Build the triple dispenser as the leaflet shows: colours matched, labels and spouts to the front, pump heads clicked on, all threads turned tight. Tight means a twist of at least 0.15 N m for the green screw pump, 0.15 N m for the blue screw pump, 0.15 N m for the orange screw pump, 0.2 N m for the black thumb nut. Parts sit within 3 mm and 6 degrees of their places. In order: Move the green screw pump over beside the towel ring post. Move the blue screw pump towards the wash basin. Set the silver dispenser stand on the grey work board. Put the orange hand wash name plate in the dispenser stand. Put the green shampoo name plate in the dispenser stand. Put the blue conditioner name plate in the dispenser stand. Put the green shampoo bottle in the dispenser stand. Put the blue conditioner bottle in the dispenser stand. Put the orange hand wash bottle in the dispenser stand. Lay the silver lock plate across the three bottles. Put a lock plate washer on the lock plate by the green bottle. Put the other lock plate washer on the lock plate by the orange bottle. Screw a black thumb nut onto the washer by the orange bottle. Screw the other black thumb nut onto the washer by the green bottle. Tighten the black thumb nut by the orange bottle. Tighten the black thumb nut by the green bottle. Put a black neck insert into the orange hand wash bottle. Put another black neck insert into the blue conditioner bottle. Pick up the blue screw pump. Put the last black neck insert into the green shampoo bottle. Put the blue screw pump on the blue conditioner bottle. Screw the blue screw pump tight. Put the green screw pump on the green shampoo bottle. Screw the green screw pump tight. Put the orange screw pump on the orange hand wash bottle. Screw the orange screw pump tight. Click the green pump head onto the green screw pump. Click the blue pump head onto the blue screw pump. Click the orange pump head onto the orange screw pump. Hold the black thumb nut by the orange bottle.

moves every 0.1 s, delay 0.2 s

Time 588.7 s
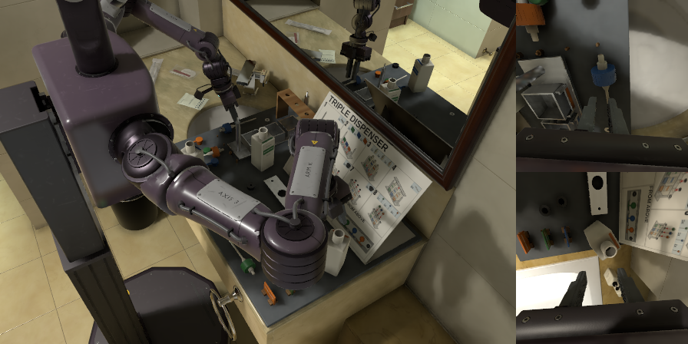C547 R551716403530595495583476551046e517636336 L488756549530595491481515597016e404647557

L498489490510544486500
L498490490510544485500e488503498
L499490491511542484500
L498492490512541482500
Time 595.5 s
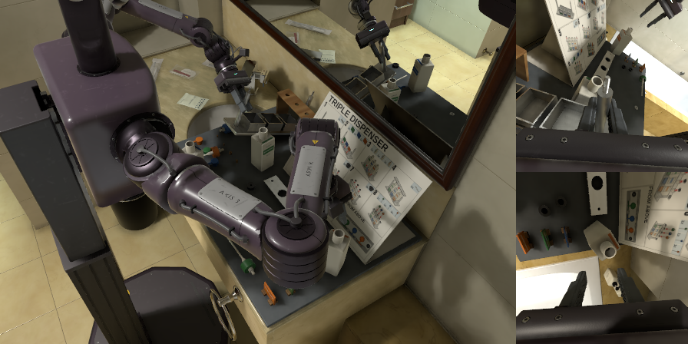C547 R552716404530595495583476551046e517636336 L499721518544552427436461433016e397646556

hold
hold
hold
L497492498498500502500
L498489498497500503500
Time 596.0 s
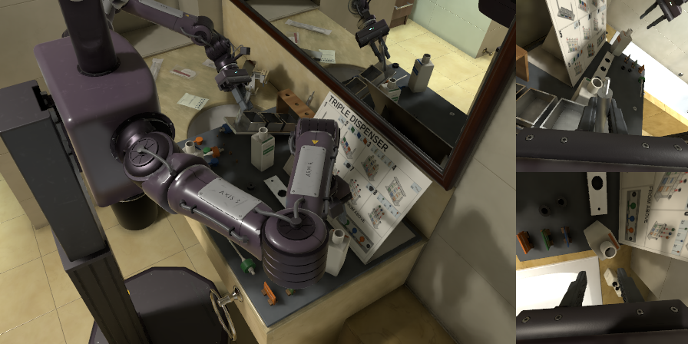C547 R551716404530595495583476551046e517636336 L499720518544552427437460434016e397646556

L499486498497500504500
L499483498496500505500
L499482499496500505500
L500482499496500505500
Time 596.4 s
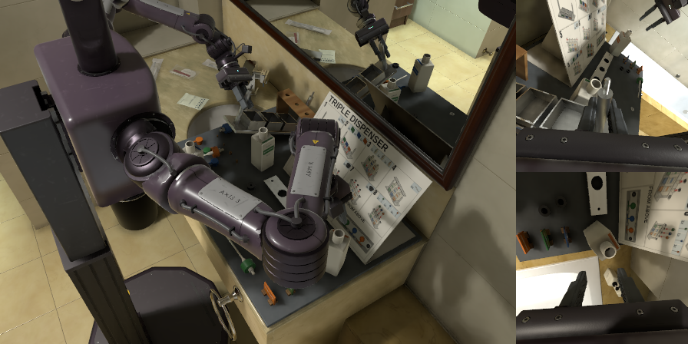C547 R552716404530595495583476551046e517636336 L499718518542552426439456434016e397645556

L502482500495500506500
L503482501495500506500
L502482501496500506500
L502482501496500506500
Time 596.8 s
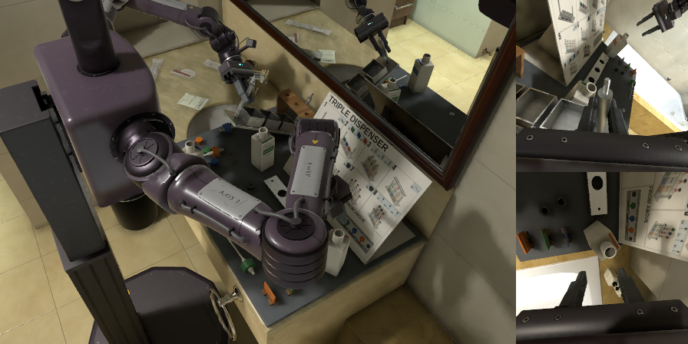C547 R551716404530595495583476551046e517636336 L500713519538552424443448436016e400644557

L503482500495500506500
L503483501495500506500
L503484501496500505500
L503485502496500505500
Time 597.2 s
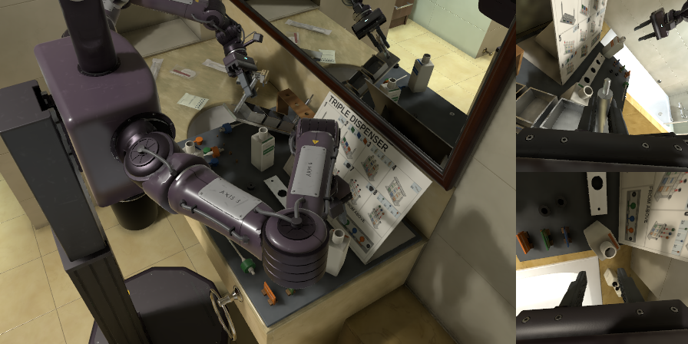C547 R552716404530595495583476551046e517636336 L502708520533551421448440439016e404642557

L502487501
L500489500498500502500
L499490499498500501500
hold
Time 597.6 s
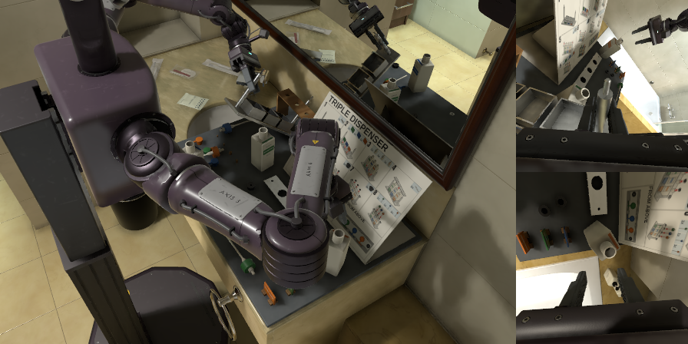C547 R552716404530595495583476551046e517636336 L504705521530551419452435442016e408641556

hold
hold
R494498507503499502490 L500491499498500501500
R488497518506497504500 L501490501497500503500
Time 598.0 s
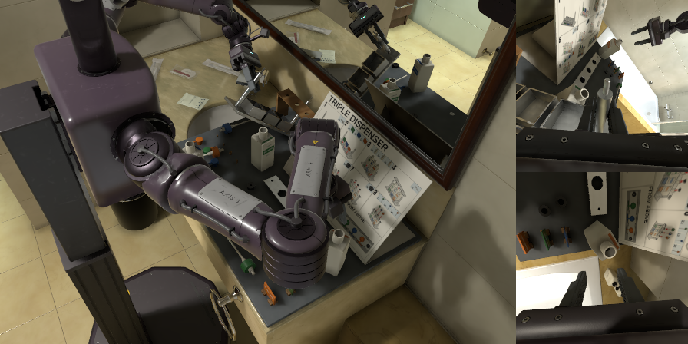C547 R552716404530595495583476551046e517636336 L505704521529550419452434442016e408641556

R481496533510495506500 L503487502496500504500
R474494546515493508500 L504485503496500506500
R471493552517492509500 L505484503495500507500
R470492554518492509500e508498511 L506484504495499507500
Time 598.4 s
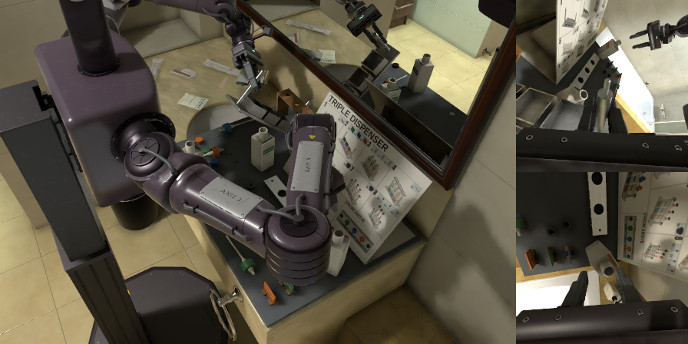C547 R546715415523597508582476553037e518635338 L506703522527549417455430444016e411640556

R470491554519492508500e507498510 L506484503495499508500
R470490554520492508500 L506484503494500508500
R469490553519492508500 L505485502494500508500
R470490554519493507500 L505485502495500507500
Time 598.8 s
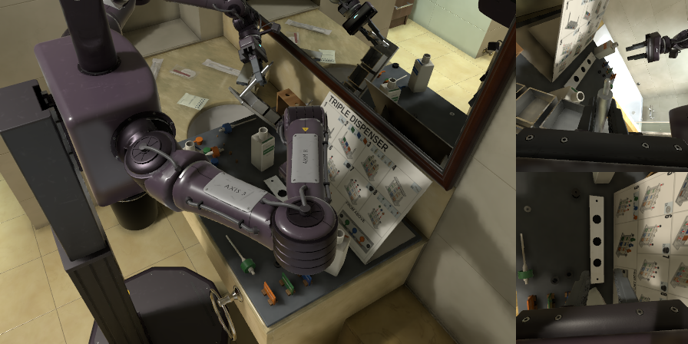C547 R532712443506592539578471556036e521635342 L510699525521546414464422449016e420638554

R470489554520493507500 L503487501496500506500
R470489553521493507500e511509520 L501489500497499504500
R471488552521493506500e512509521
R471488552521494505500
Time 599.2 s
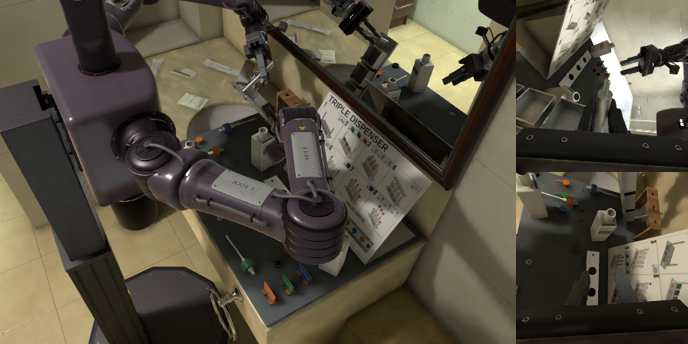C547 R521708464493580560576465555036e525638347 L513697526518544412470417453016e426636553

R471488552521494505500 L497492499499500501500
R471488551521494505500
R475488546519496505500
R479489538516497504500
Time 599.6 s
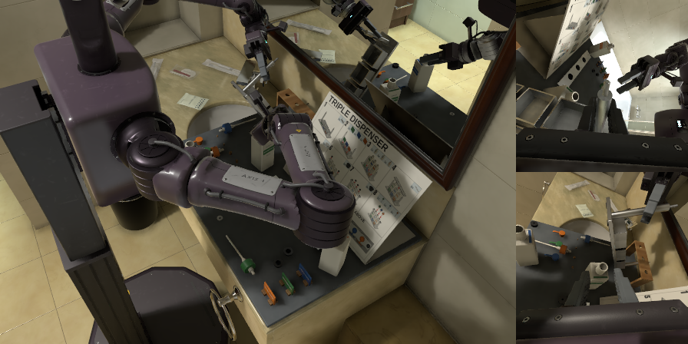C547 R507703491479554582574454550036e531646361 L512696526518543412471417453016e426637553

R485492526512498502500e504515524
R490495515508499501500e503507516
R495497505e501505509 L498493497
R498498499502500500500e500503504
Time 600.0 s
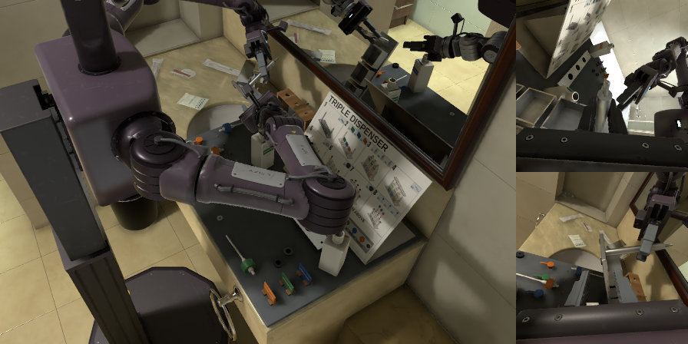C547 R501700504474539588574449544036e533652369 L512696526518543412471417453016e426636553

hold
hold
hold
hold
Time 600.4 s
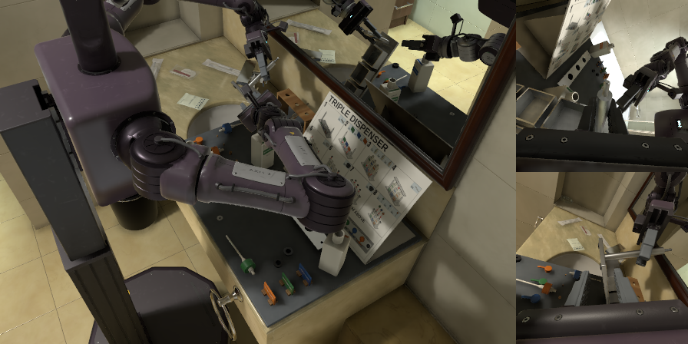C547 R500700505473536589574449543036e533652371 L513696526518544412471417453016e426636553

R499498497
R499498495
hold
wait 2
R498502503500498499497
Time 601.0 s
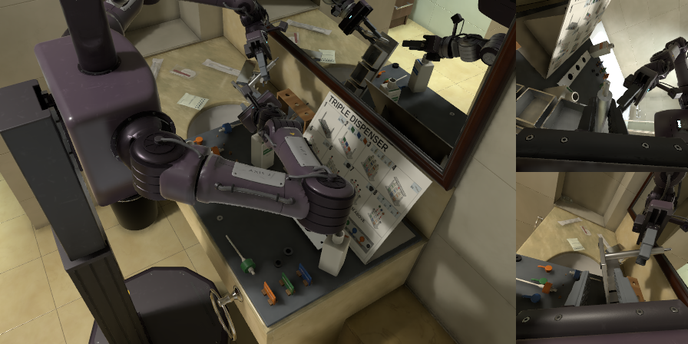C547 R500700504473536589574449543036e533652370 L512696526518543412471417453016e426636553

R497505509500496499500
R496507512 L498494499
R495506512501498500500
R495505512 L498495498
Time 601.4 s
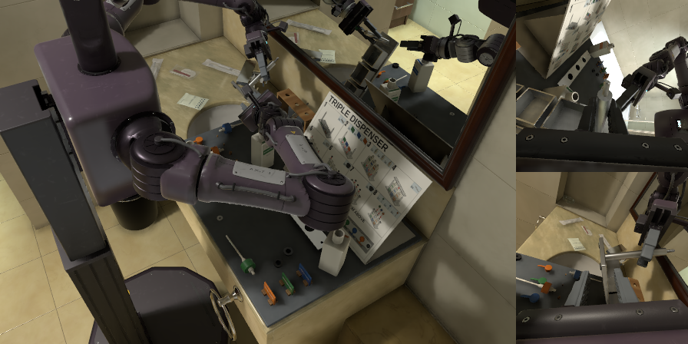C547 R500701507471537588572448545036e534653373 L512696526518544412471417453016e426637553

R495504512
R494504510
R495503508
L498495499499500501500
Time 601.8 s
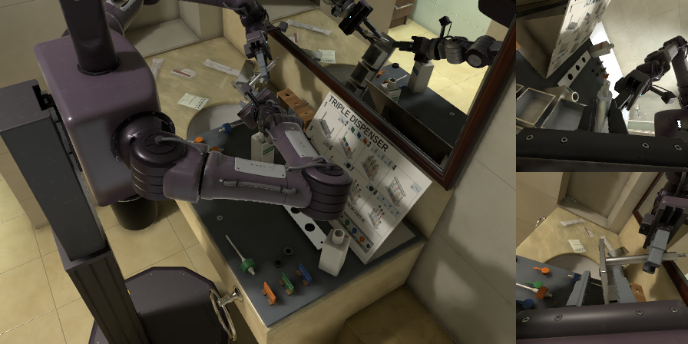C547 R498704513469536588572448546033e534655381 L513696526518543412471417453016e426637553

R499499499
hold
hold
hold
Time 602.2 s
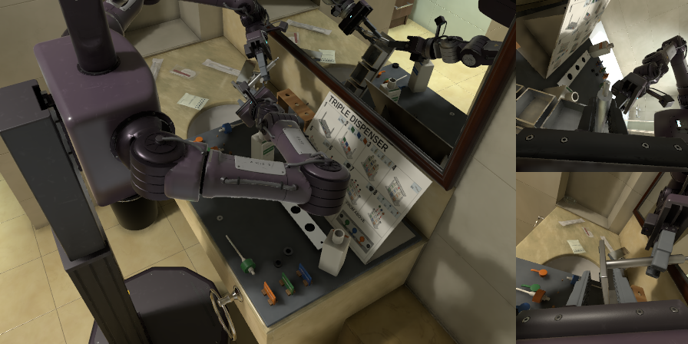C547 R497706516469536588572448546033e534657384 L512696526518543412471417453016e426636553

R499498499500500500467
hold
R499498498
hold
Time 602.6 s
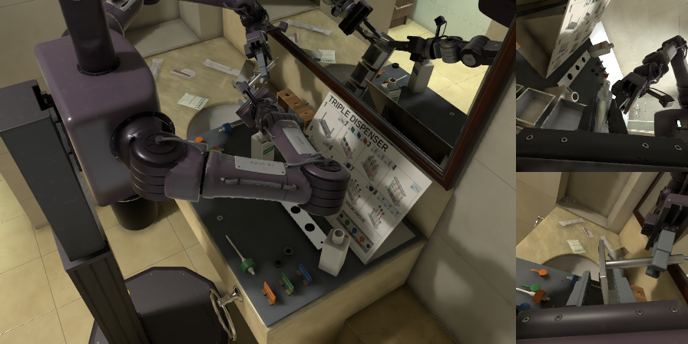C547 R497705516469536588572448546033e534656384 L512696526518543412471417453016e426637553

hold
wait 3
L499499498499500501511
hold
L499499498500499501500
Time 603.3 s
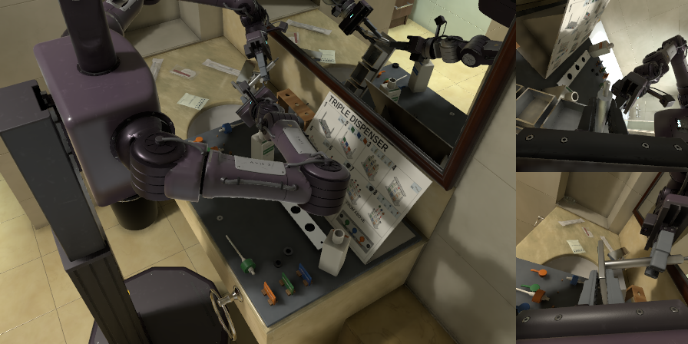C547 R497705516470536588572448546012e534656384 L512696526518543412470417453016e426637553

L499499499
hold
hold
L497502497498501499500
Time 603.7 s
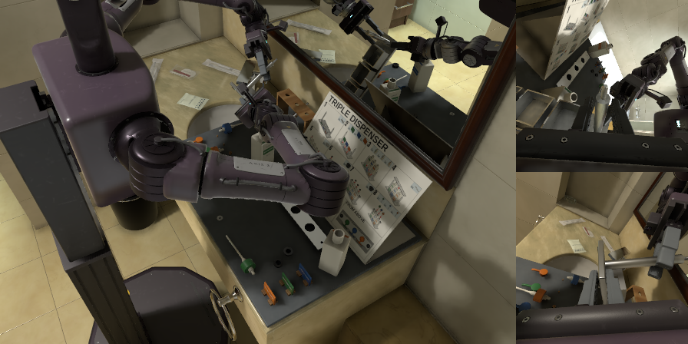C547 R496706516470536588571447546012e534657384 L512696526518543412470417453027e427637552

L492504494495503497500
L487507491493504495500
L485508490491504494500
L485506490491504493500
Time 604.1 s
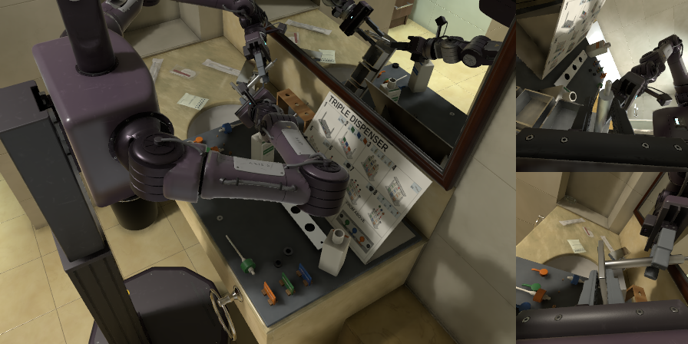C547 R496706516470536588571447546012e534657384 L511697525517539410468415457027e426638553

L487505492493503494500
L492503494495502496500
L496501496
L499500498
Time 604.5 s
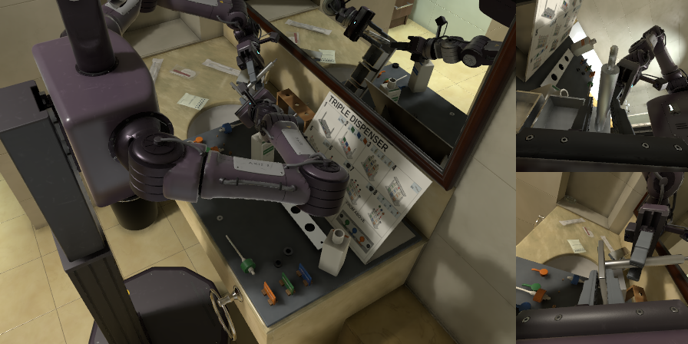C547 R496706516470536588571447546012e534657384 L504701521515525404457414471027e422644554

hold
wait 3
L500499497
hold
hold
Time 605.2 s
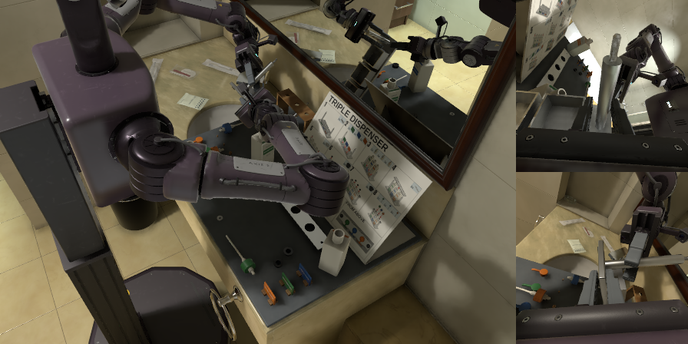C547 R496706516470536588571447546012e534657384 L504701521514524404456414472027e422645554

hold
L498500498501501499500
L496500497502501499473
hold
hold
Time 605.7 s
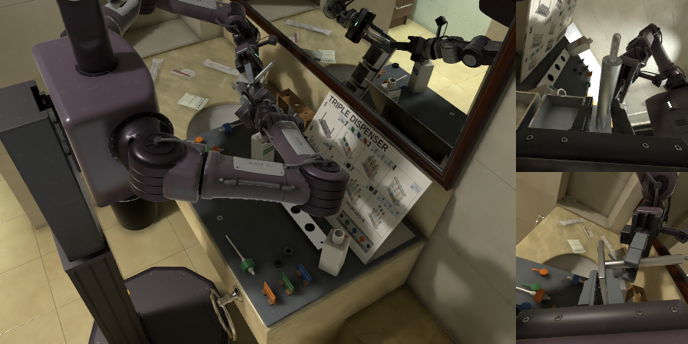C547 R496706516470536588571447546012e534657384 L504701520514524404456415472027e422645554

hold
hold
L499499498
hold
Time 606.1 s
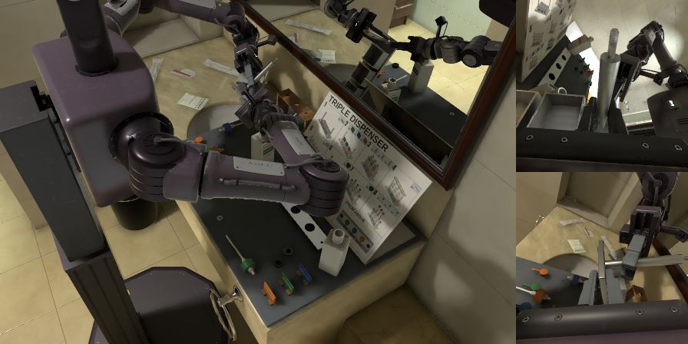C547 R497706516470536588571447546012e534657384 L503701520514525404455415471016e422644554

hold
hold
R500497499
R499498498500500501511
R499498498
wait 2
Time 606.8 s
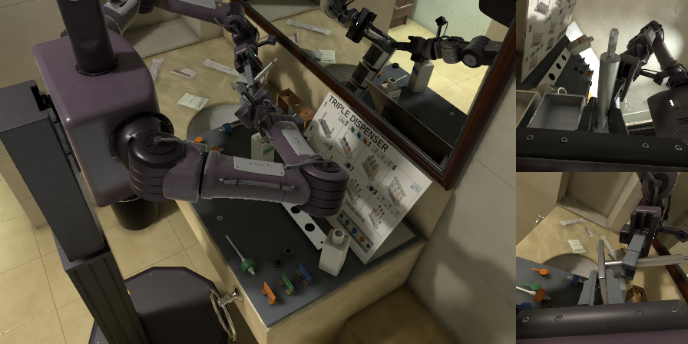C547 R496706516470536588571447546012e534657384 L503701520514526404455416471016e421644554

hold
hold
R501499497
R503496490
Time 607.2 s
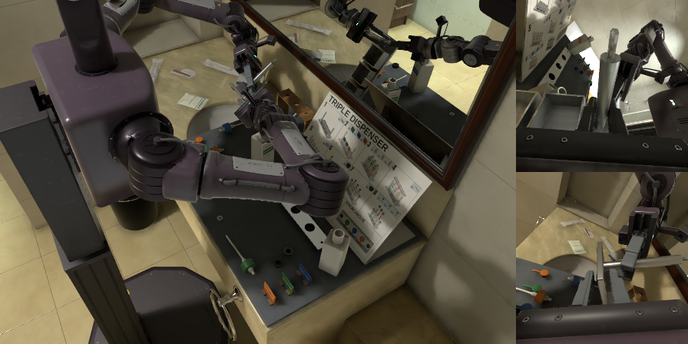C547 R496706515469536588572448546023e534657384 L503702520514526404455416471016e421644554

R506493480499501500500
R510493468495502502500
R513494459491504504517
R517498451485508507500
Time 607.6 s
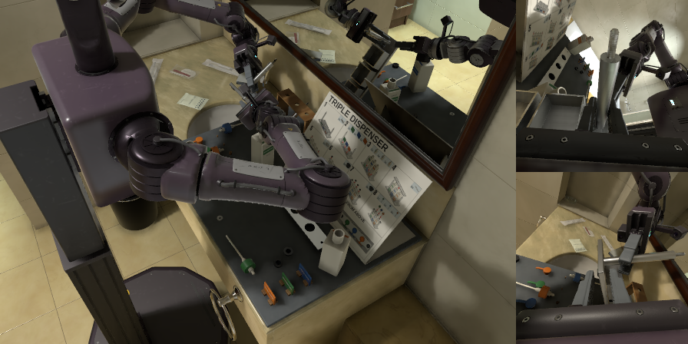C547 R498704510470537588572449546023e534655379 L503702520514526404455416471016e421644554

R518503445479513509500
R519505443476516510500e490476466 Le504501499
R519506442475518510500e488478469
R519507442476519508500e487483474
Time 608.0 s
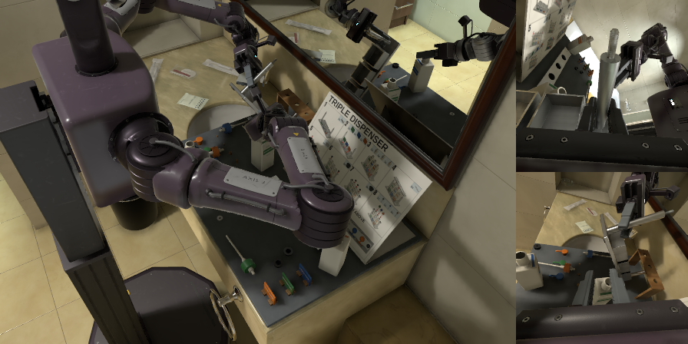C547 R505704488478556580584470545025e531648361 L503702520514526404455416471016e422644554

R520506442477521507500e487486478
R520506441477523506500e488487479
R520505440478523504500
R520505440480524502500
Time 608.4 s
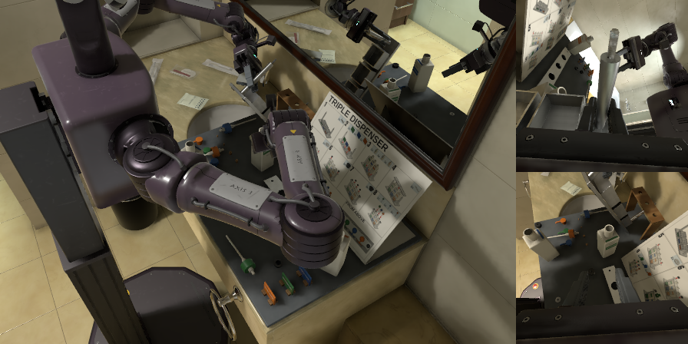C547 R515707459493581558598495519040e523638345 L503702520514526404455416471016e421645554

R520504440481526501500
R520504440481527499500
R520504441483527497500
R517503449486523496500e495497494
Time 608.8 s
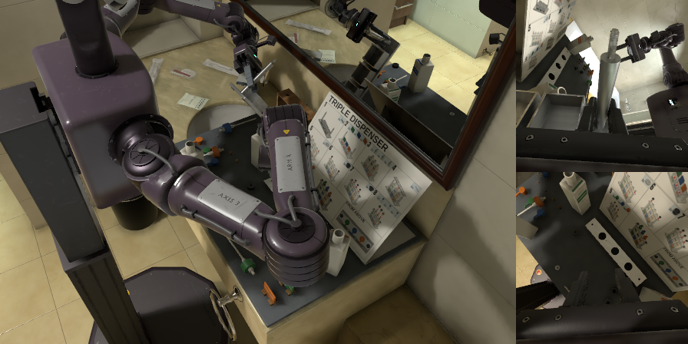C547 R523708436507593536599498486040e519638338 L503702520514526404455416471016e421645554

R514501458489519496500e497497497
R513501461490518495500e497493497
R512502463491517495500e495484496
R512501465492516494500e495479499
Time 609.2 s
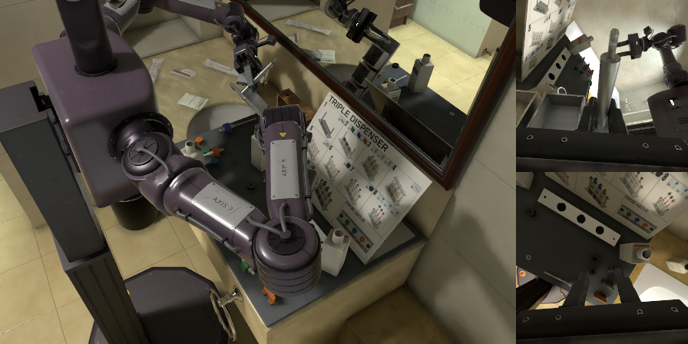C547 R530710415520597513589488455040e515637334 L503702520514526404455416471016e422644554

R510500469493514494500e495478499
R507500477495510496500e497483501
R504499486497506498500e499489502
R501500494
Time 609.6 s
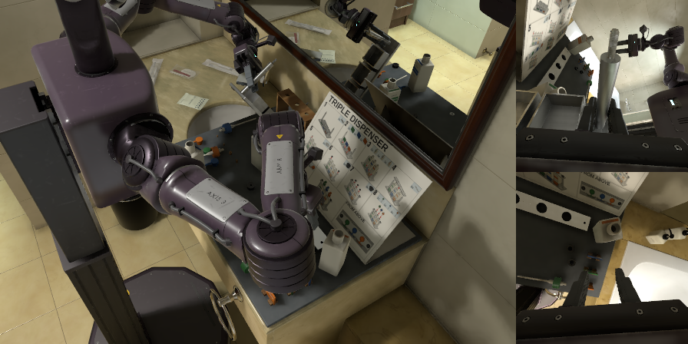C547 R535710402529596498575476439040e512630332 L503702520514526404455416471016e422644554

hold
hold
hold
hold
hold
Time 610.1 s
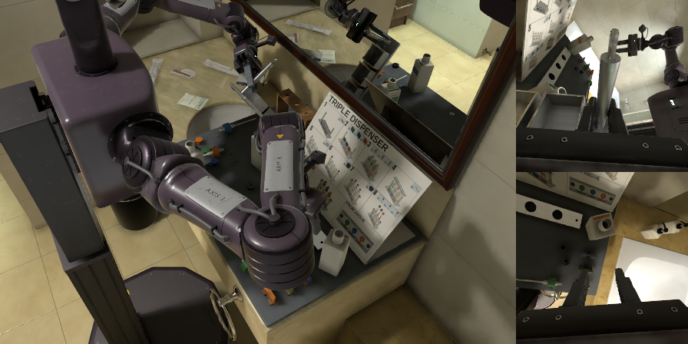C547 R535710399530595495573474437040e511628332 L503702520514526404455416471016e422644554

R500500500
hold
R500500500
hold
hold
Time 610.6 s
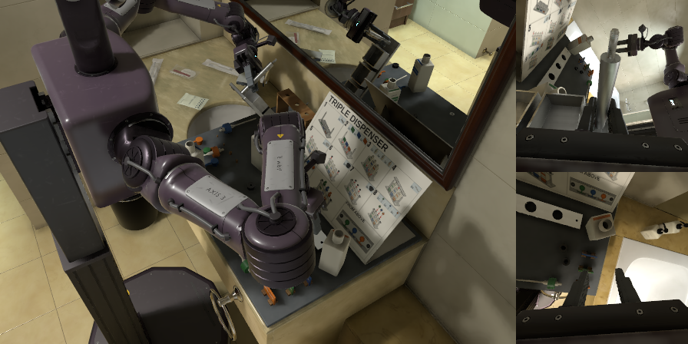C547 R535710400530595495573474437040e512628333 L503702520514526404455416471016e422644554

L502496501499500501500
L504494503498500503500
L506490506496501505500
L507487508495501507500
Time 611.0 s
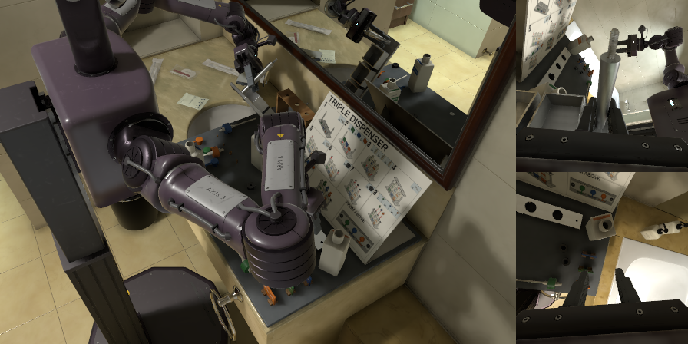C547 R536710400530595495573474437040e512628333 L504701520514525404455415471016e422644554

L505485507494501508500
R497499498500500499500 L500483505493502508500
L496480501493502509500
L493478498493502509500
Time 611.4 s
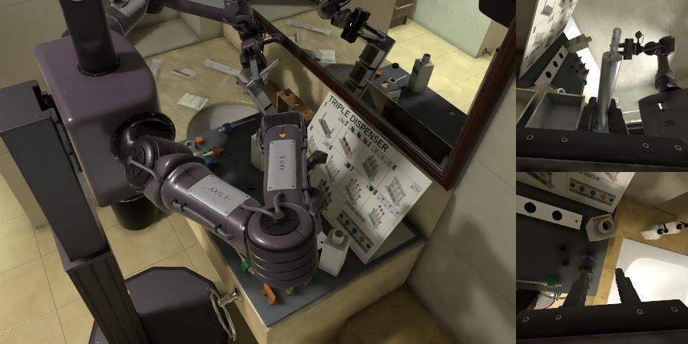C547 R536711400530595495573474437040e511628332 L507699524510521403464410476016e428643552

L489478493493501507500
R498499498 L486480491495501504500
L485479491
L484483490
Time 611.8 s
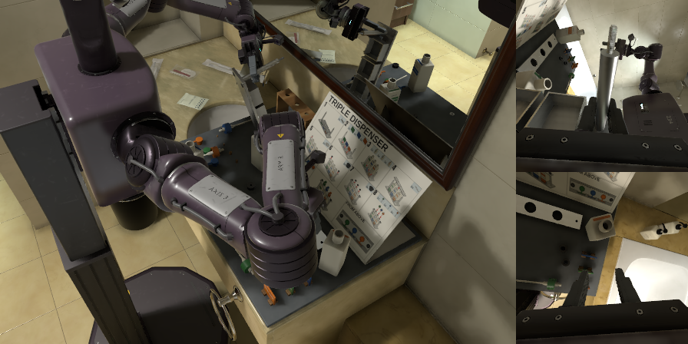C547 R536710400531595495573473437040e511628332 L503694524505514401477404485016e430642552

R499500498 L484487490499500498500
L486489491
L489490493
L493491495
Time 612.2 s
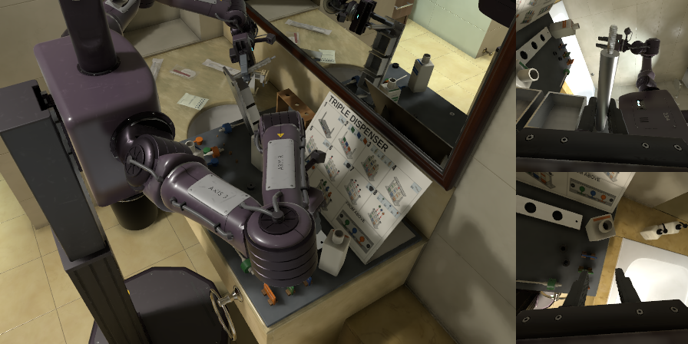C547 R536710400530595495573473437040e511628332 L496691520505514401477404486016e420640555

hold
L499493497
hold
hold
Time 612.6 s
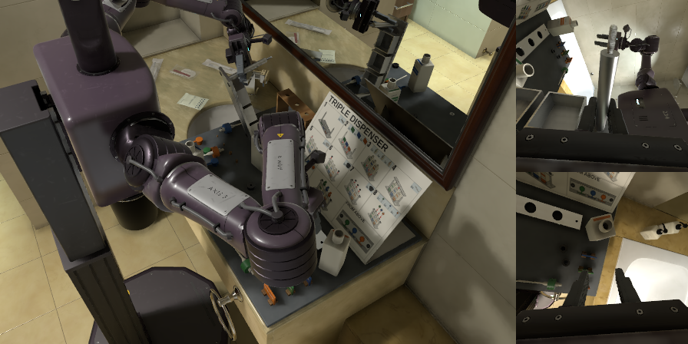C547 R536710400530595495573473437040e511628332 L495691519505514401477404486016e419640555

hold
hold
L497492498
L497491497
L497492497498500499500
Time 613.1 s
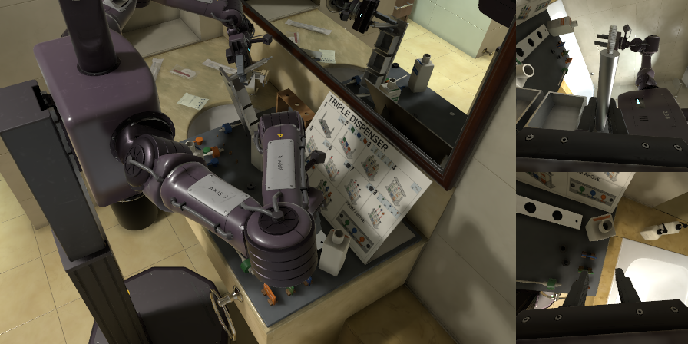C547 R536710400531595495573473437040e511628332 L495691519505514401476404486016e419640555

L498492498
hold
hold
L498489498
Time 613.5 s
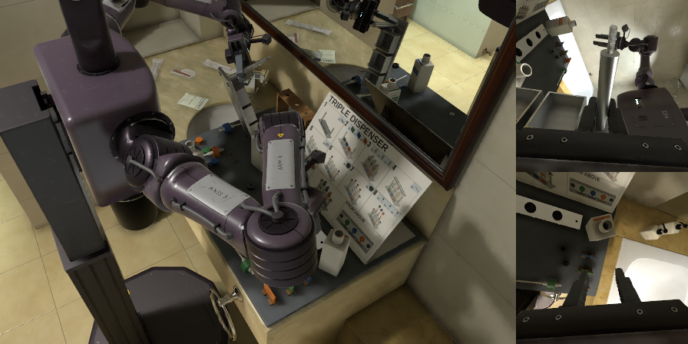C547 R536710400531595495573473437040e511628332 L494690519505513401476404487016e418640555

L497485498
L496478499
L495471499
L496464500499498499500
